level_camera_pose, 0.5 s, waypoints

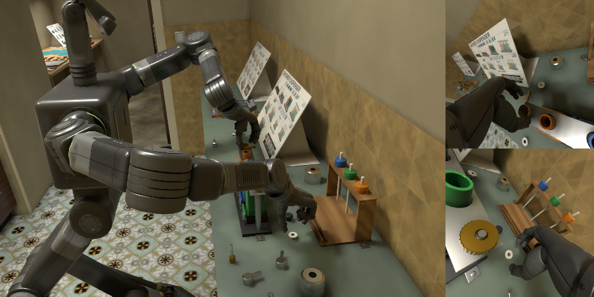R 148 594 758, 0 100 1, 82 0 57, 47, tips 15 16 124, 24 77 125, 6 78 125, -10 41 66, -21 39 59. L 48 491 1053, -1 100 0, -65 0 -76, 47, tips 15 -14 124, 24 -76 125, 6 -76 125, -10 -40 66, -22 -39 59. Base. Camera 1470, -3 43 90, 100 7 0
R537648440500600501582500557047t500500500i500500500m500500500r500500500l500500500 L512623513499600500435500424047t500500500i500500500m500500500r500500500l500500500 B500500500

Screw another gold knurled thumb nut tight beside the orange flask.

Ri501499500 L513622518500600500435500424038t499493500l500501499
